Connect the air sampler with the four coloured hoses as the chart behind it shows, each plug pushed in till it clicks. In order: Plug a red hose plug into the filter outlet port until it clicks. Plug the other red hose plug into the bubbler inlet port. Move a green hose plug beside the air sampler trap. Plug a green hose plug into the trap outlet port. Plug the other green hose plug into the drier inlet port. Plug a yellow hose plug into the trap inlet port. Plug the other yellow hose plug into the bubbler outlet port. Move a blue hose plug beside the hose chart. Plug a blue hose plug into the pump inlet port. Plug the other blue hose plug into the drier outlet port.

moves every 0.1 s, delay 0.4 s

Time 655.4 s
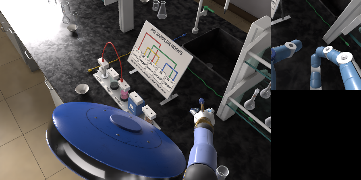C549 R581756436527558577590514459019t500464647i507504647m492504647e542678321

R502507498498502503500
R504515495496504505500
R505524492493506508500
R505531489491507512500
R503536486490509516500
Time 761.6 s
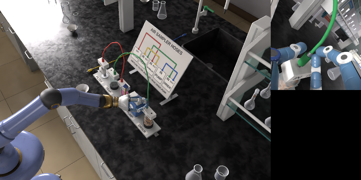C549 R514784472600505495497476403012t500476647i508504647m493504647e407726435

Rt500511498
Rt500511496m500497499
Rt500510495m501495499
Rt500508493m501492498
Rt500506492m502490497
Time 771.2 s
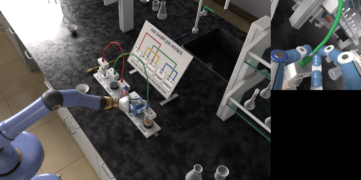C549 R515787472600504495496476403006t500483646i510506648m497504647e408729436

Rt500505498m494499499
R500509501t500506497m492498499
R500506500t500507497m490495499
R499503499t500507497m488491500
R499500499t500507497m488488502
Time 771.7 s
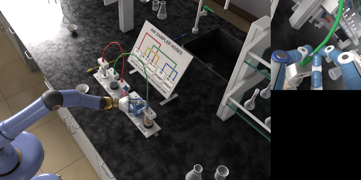C549 R514787472600503495496477403006t500485647i510507648m496505647e408729436

R499498499
hold
R500500500
hold
hold
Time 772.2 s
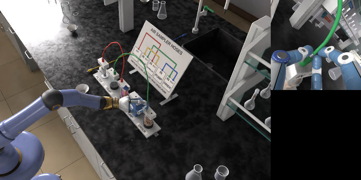C549 R515787472600504496497476403007t500486647i509507648m493506645e408728435

Rt500496500m503500500
Rt500486498m505499500
Rt500489496m507499500
Rt500489496m507498500
Rt500485500m505498499
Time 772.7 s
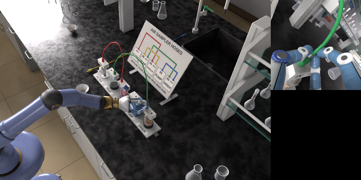C549 R515786472600505496497476403007t500485647i507506647m490504647e407727435

Rt500489502m500499499
Rt500494503m498499499
hold
hold
R490498501t500501500m499499499
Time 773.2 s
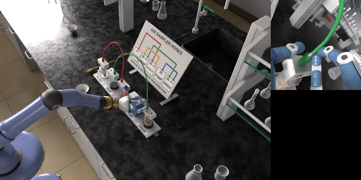C549 R515786472600505496497476403015t500470644i508506648m495504648e407728435

R479497501m498499498
R467493500500498502500
R459490497501496506500m500500499
R453486494501493511500m501501501
R450484493501489515500
R449482491501486518500
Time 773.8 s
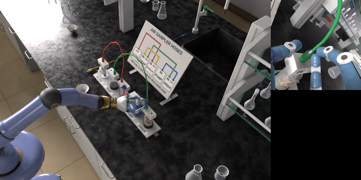C549 R512786472600505496497476403020t500464647i508505647m493504647e406725435

R448480489502485520500
R449480488502484521500
R450481487501484521500
R454482487501487518500
R459484489501490514500
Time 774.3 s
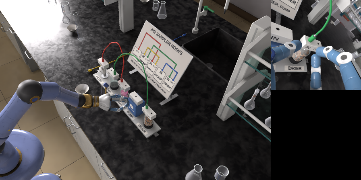C549 R487780471597523511516479404020t500464646i508504647m492504647e391699423

R469488492500493510500
R479492494500495507500
R490496497
R497498498
hold
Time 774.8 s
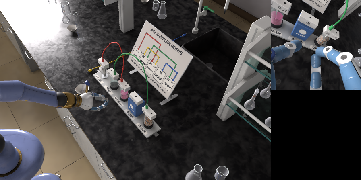C549 R460770466578551536546492412019t500464646i508504647m493504647e362681406

hold
B500501501
B500505502
B500510505
B500514508
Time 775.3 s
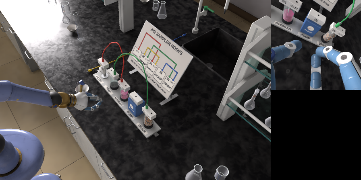C549 R452768464571557541552496414019t500464646i508504647m493504647e355679404

B500519510
B500524512
B499528515
B499532517
R499500500 B500536519
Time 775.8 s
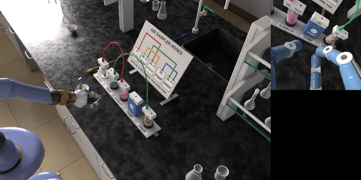C549 R451768470571557542553496415019t500464646i508504647m493504647e355679409

B500540521
B499543522
B499546524
B499548526
B499550526
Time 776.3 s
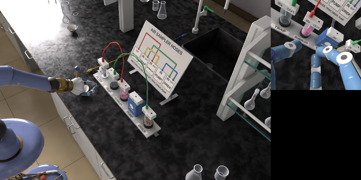C549 R444767489569557545557496418019t500464646i508504647m493504647e351679426

B499551527
B499552528
B499553528
B498553528
B498552527
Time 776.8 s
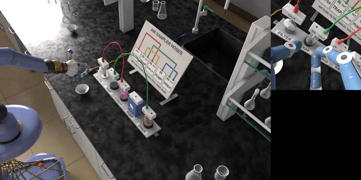C549 R430768524564557551564496424019t500464646i508504647m493504647e343679453

B499552527
B499550526
B499548525
B499545524
B499542523
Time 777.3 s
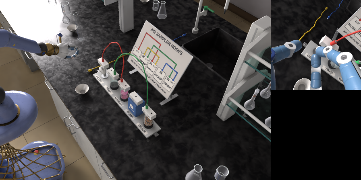C549 R407768566558557558573496432019t500464646i508504647m493504647e330679483

B499540521
B500536519
B500533517
B500529515
B500524513
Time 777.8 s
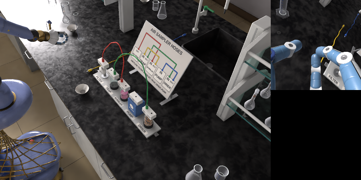C549 R386768599552557564579496439019t500464646i508504647m493504647e317679508

B500519510
B500515508
B500510505
hold
hold
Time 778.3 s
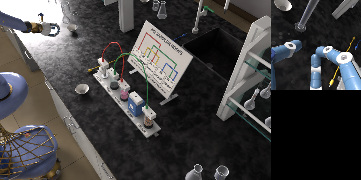C549 R371768617548557566582496443019t500464646i508504647m493504647e307679524

R507503493499500502500
R514508488497500504500
R524514482495501507500
R533518477493502511500
R540521474491503514500
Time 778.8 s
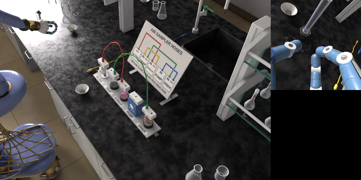C549 R365768624547557567583496445019t500464646i508504647m493504647e304679528

R543522473489505517500
R544524473487506519500
R543526473485506519500
R542527473484507519500
R541527474484508518500
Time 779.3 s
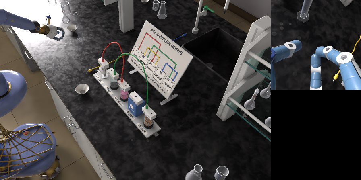C549 R379776613538571559582504443019t500464646i508504647m493504647e318682523

R541529475483508517500
R540531475483507516500
R538533476484507514500
R535535478485507511500e535553522
R529537482488505509500e529552520
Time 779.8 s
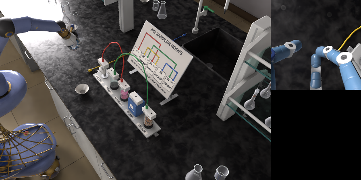C549 R400789599517591537572514432019t500464646i508504647m493504647e343696523

R523537485491504506500e521546518
R513530491494502502500
R506523496
R501511499500500499500
R500503501
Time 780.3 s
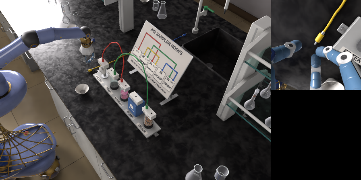C549 R421809584490599507558512419019t500464646i508504647m493504647e364723534

hold
hold
hold
hold
hold
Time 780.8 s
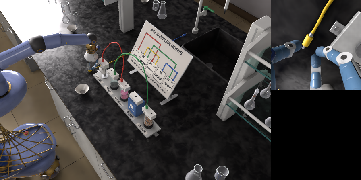C549 R425819581488599503556509418019t500464646i508504647m493504647e367732537

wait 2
R498507502499500501500
R496514504
R496517504
R497516503500500501500
R497514501
R498511500
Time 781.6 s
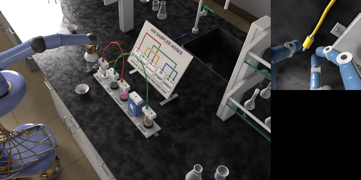C549 R424821581488599502556509418019t500464646i508504647m493504647e367733538

R499505500
hold
hold
R499502500t500516502m501499500
Rt500515502i501501501m502499499
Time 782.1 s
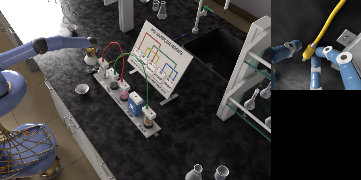C549 R423829583486599502556509418019t500464646i507504646m493504647e368737539

Rt500516501
Rt500519497i501502502
Rt500521495i501501502
Rt500523493i501499502m501497499
Rt500527489i502496501m502493498
R501504498499500500500t500530484i502492500m502489497
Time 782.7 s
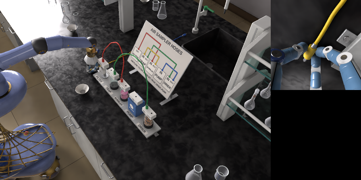C549 R423828583487599502556509418011t500476649i507504646m493504647e368737539

R501504498t500533480i503488498m503485495
Ri504484497m503481493
Rt500532479i503483495m505479491
hold
Rt500489500i500493499m500493499
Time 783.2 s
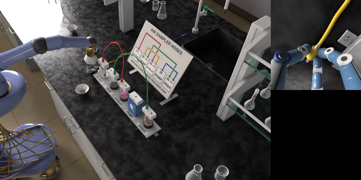C549 R422828583487599502556509418010t500483650i506509648m492509648e368737539

Rt500487498i500489499m500490498
Rt500489496i500486499m500486498
Rt500489495i500488499m501488498
Rt500487496i501493501m502497499
Rt500491499i502502502m503506500
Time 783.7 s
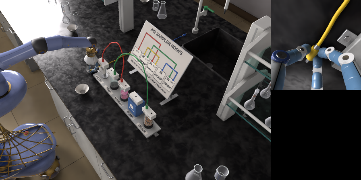C549 R423828583487599502556509418011t500479649i507506646m493506647e368737539

Rt500498504i503512503m502508501
Rt500506505i504521503m501507501
Rt500509503i502521501m500506501
Rt500507501i502521500m500506501
Ri504516501m500504500
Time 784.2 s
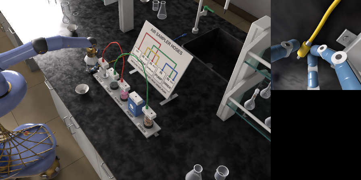C549 R423829583487599502556509418021t500460645i506495646m493499646e368737539

Ri505504503m500504500
Rt500501500i506489504
Ri500481501m498500501
R500501501i499480500m499498500
R501500502i499480499
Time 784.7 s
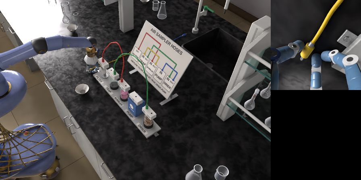C549 R423829583487599502556509418023t500468649i505517645m494505646e368737540

Ri500489499m502497499
R500499500i501497499m502497500
Rt500503500i502507499m501499500
Rt500505499i503516501
Rt500507499i501520500
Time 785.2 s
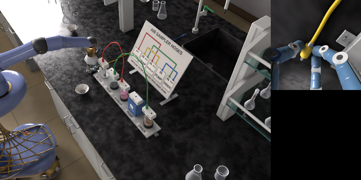C549 R423829583487599501556509418016t500468649i506497646m492505647e368737540

Rt500521497i501511500
Rt500518498i499500500
Rt500518497i500492500
Rt500521493m501495498
R500501500t500525490i498489499m502490497
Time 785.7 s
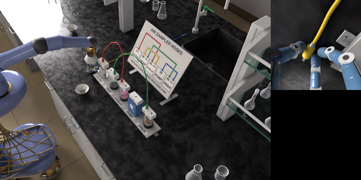C549 R423828583487599501556509418016t500473649i507511646m493504647e368737540

Rt500528486i497484498m503486495
Rt500529482i496478496m504480493
Rt500529481i494477493m507478491
hold
hold
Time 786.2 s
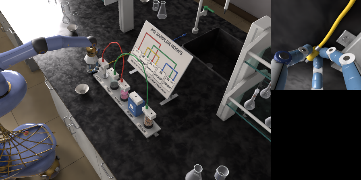C549 R423828583487599502556509418012t500485649i508511648m492510648e368737540

hold
R499500500
R499498500
R500494500
R500489500
R500482500
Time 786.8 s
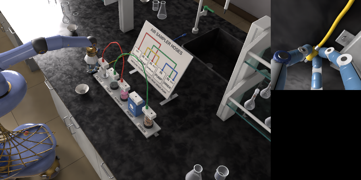C549 R423828583487599502556509418010t500484649i507510649m491508648e368737540

R498475499501500499500
R492468498504501493500
R484462496506503487500e475439473
R478460494508504483500
R475461494510503481500
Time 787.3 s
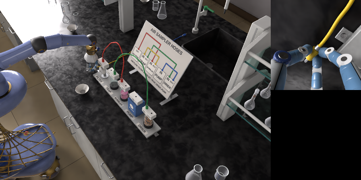C549 R423823583487599501556509418010t500484649i507510649m491508648e367734539

R473461493510503480500
R473460493510504481500
R475457493510505482500
R477454492510506484500
R481452491510507487500
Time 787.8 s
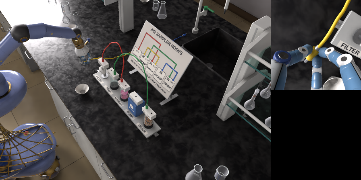C549 R415804582513598513554504416010t500484649i507510649m491508648e351704528

R485450491509507489500
R489450490508508493500
R492449490509508496500
R494449490509508497500
R494448490508509497500
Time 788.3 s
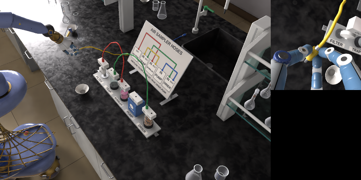C549 R404782578544586526547503412010t500485649i507510649m491508648e318682522

R495448487508509497500
R497450483508510497500t500506496i500491496m503493498
R500455475508512498500t500509494i503487496m504490496
R503462467508514498500t500513491i505484495m506487494
R507472458507516499500t500519489i502482494m507485492e484503508
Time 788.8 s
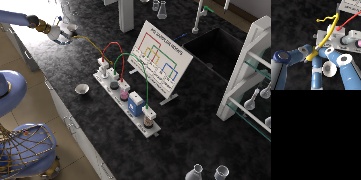C549 R399751572559574531532514406010t500485649i507510649m491508648e291678522

R511483453505517499500t500505498i498498498m502496498
R513491451503516500500t500500502i495505501m500501500
R514496450503516501500t500498503i495508502m500502501
R514497449503516501500t500498502m500502501
R514497449502516500500t500498501i497503500
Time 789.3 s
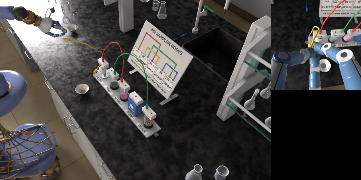C549 R399728557569567527510528404002t500491644i512496645m494501645e276679524

R514499450502516500500
R514503451502516500500
R513513456502514500500
R511521463502512500500
R506516479501507500500
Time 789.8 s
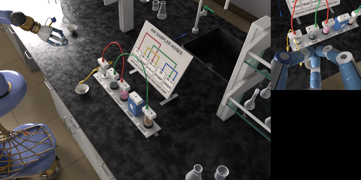C549 R407725529574566509482534408002t500489646i508503647m493504647e279679526

R502506493
hold
hold
hold
hold
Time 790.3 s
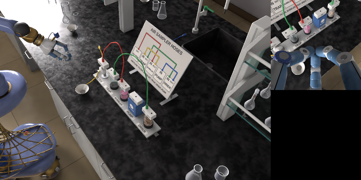C549 R413731508574567496461538416003t500489646i508504647m493504647e287678523

Rt500485499
hold
Rt500483500
Rt500486501
hold
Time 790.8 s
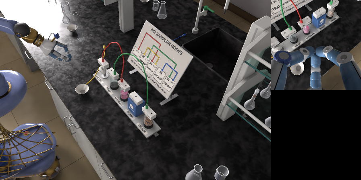C549 R413731507574567495461537416003t500488646i508504647m493504647e287678523

hold
Rt500498500
hold
hold
R501508505498496502500
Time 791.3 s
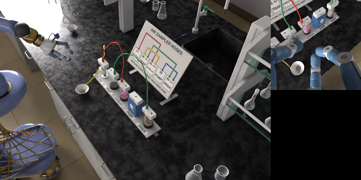C549 R413731507574567495461537416018t500465647i508504647m493504647e287678523

R501518510496491503500
R503527515494486504500
R503534519493481506500
R504540521492478507500
R504542523492477507500
R504543524492476507500
R504543524492476507500
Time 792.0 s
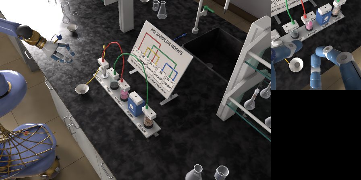C549 R414738511572569500470531410019t500464647i508504647m493504647e289678521

R504542524491477507500
R504542524491477507500
R505542524492476506500
R505543524492476506500
R505544525492478507500e542517493
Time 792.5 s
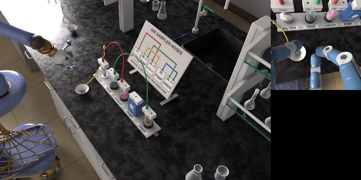C549 R415759523560578516505516401019t500464647i508504647m493504647e304679515

R505545526492479506500
R507548525494483505500
R508550524496489503500
R509549521498495501500
R508545519499498500500
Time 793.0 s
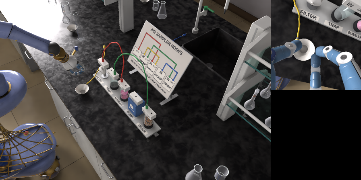C549 R417783536540588524546503411019t500464647i508504647m493504647e326686511

R507535514
R505524510
R502511504
R500503501
hold
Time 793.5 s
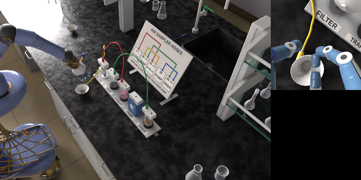C549 R421812550527593525565501424019t500464647i508504647m493504647e347699515

hold
R504503504497501502500
R508507509494501505500
R510510513492500506500
R511511513491501506500
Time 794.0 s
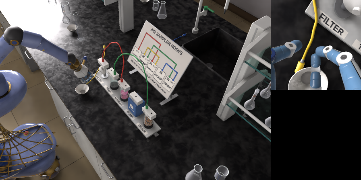C549 R423819553528593524565500424019t500464647i508504647m493504647e351703517

R509512511492501506500
R507513509494501505500
R504512505496500502500
R501510501
R500505500500500500500
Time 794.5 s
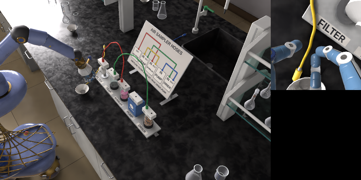C549 R426822557521596516565498424019t500464647i508504647m493504647e356709529

hold
R500501500
Rt500501500
R499501501
R496501504t500501499
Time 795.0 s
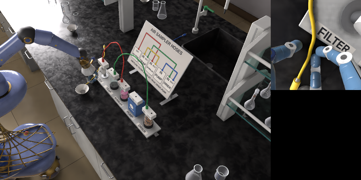C549 R428828560515598508564496423019t500464647i508504647m493504647e359715534

R491500508
R485499513t500499500
R481499516t500499501
R478499519t500499501e490491509
R476499520t500499501
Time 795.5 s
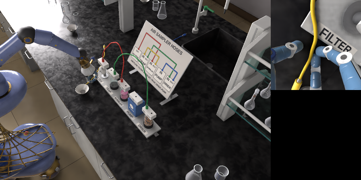C549 R428829560515598508564497423018t500466646i508504647m493504647e359715535

R475499520
R475500521
R475500521
R476498520
R481488515
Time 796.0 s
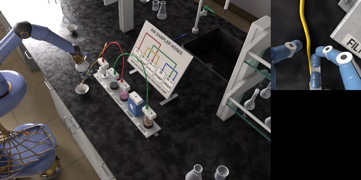C549 R417828569516598508564496423019t500465647i508504647m493504647e354710540

R489476509
R495474504
R499478501
R500487500
hold
